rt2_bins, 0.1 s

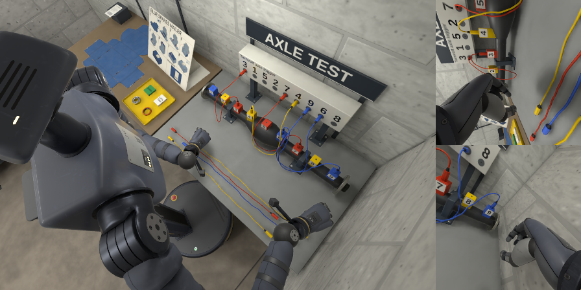R 530 -356 155, 33 -4 -94, 94 2 33, 12, tips 15 28 124, 15 66 125, 7 44 74, -10 40 66, -22 40 59. L 287 184 92, -9 73 -67, -99 -14 -1, 12, tips 15 -28 124, 16 -66 126, 6 -43 74, -10 -40 66, -22 -39 59. Base. Camera 270 -334 1027, 7 42 -91, 88 -46 -14

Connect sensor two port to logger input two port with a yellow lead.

0 124 126 123 114 130 133 224 128 128 128 128 128 128 128 128 128 128 128 128 128 128 128 123 133 118 128 129 135 225 128 128 128 128 128 128 128 128 128 128 128 128 128 128 128 128 128 128
